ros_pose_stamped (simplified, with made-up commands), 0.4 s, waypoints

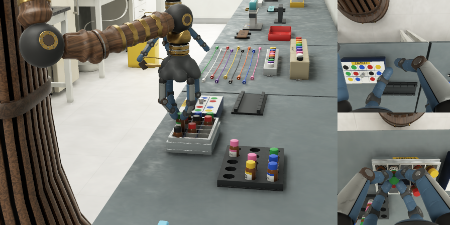R 471 -111 104, 0 0 -100, 76 65 0, 17, tips 0 -17 178, 18 0 178, 0 19 178, -18 0 178. L 398 321 173, 1 0 -100, -65 76 0, 12, tips 0 16 179, 146 0 158, 0 -16 179, -146 0 158. Camera 676 -1697 625, -14 94 -31, 99 14 -2
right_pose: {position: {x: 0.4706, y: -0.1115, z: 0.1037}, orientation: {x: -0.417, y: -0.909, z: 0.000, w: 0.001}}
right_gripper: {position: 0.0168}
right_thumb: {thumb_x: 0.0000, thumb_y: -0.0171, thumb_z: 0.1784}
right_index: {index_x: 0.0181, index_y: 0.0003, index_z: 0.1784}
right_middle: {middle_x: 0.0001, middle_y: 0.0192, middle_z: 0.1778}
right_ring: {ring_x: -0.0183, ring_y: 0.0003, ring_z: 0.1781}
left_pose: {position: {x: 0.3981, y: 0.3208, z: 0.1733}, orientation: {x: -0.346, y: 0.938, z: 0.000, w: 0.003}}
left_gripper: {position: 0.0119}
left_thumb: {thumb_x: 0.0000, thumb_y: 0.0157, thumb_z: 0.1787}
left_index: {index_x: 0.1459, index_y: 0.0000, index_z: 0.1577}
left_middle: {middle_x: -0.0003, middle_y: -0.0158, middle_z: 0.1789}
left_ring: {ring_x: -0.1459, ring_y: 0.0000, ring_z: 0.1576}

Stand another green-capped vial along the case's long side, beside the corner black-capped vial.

right_pose: {position: {x: 0.4711, y: -0.1127, z: 0.0747}, orientation: {x: -0.413, y: -0.911, z: 0.001, w: 0.001}}
right_gripper: {position: 0.0020}
right_thumb: {thumb_x: 0.0000, thumb_y: -0.0061, thumb_z: 0.1721}
right_index: {index_x: 0.0011, index_y: 0.0004, index_z: 0.1691}
right_middle: {middle_x: 0.0001, middle_y: 0.0035, middle_z: 0.1687}
right_ring: {ring_x: -0.0024, ring_y: 0.0003, ring_z: 0.1691}
left_pose: {position: {x: 0.3982, y: 0.3207, z: 0.1734}, orientation: {x: -0.346, y: 0.938, z: -0.001, w: 0.003}}
left_gripper: {position: 0.0117}
left_thumb: {thumb_x: 0.0000, thumb_y: 0.0157, thumb_z: 0.1782}
left_index: {index_x: 0.1458, index_y: 0.0000, index_z: 0.1577}
left_middle: {middle_x: -0.0003, middle_y: -0.0163, middle_z: 0.1788}
left_ring: {ring_x: -0.1456, ring_y: 0.0000, ring_z: 0.1579}
